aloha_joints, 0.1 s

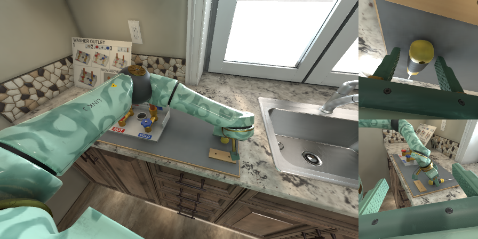R joints 3 40 40 125 -83 100 -91, 340 -294 266, 30 95 -7, 91 -27 31, 110. L joints 97 5 -109 88 -148 86 -105, 550 -12 31, 53 5 -85, -11 99 -1, 60. Torso joints 344. Base. Camera 140 31 471, 67 27 -69, 38 -93 0
[1.692, 0.093, -1.911, 1.536, -2.582, 1.502, -1.833, 0.55, 0.054, 0.697, 0.695, 2.174, -1.444, 1.753, -1.580, 1.00, 0.344, 0.000, 0.000, 0.000]

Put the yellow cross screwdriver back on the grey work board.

[1.694, 0.092, -1.911, 1.538, -2.581, 1.504, -1.832, 0.55, 0.054, 0.697, 0.695, 2.174, -1.444, 1.753, -1.580, 1.00, 0.344, 0.000, 0.000, 0.000]
